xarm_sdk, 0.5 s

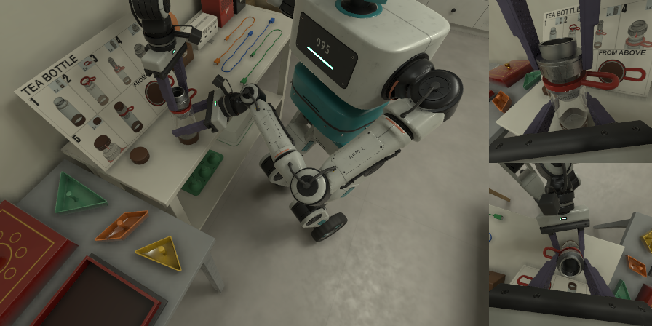R 478 -177 180, 0 0 -100, 75 66 0, 61. L 496 -188 71, 77 -46 -43, -51 -86 0, 67. Base. Camera 591 416 718, -26 -48 -84, -87 49 -1
right.set_servo_cartesian([478.2, -176.7, 180.2, -180.0, 0.0, 131.7])
right.set_gripper_position(407)
left.set_servo_cartesian([496.2, -188.1, 70.6, -179.8, -64.2, -30.9])
left.set_gripper_position(447)
base.move(0.0, 0.0, 0.0)

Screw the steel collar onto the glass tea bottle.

right.set_servo_cartesian([479.5, -176.2, 177.9, -180.0, 0.0, 67.1])
right.set_gripper_position(318)
left.set_servo_cartesian([496.3, -188.1, 70.5, -179.9, -64.2, -30.9])
left.set_gripper_position(350)
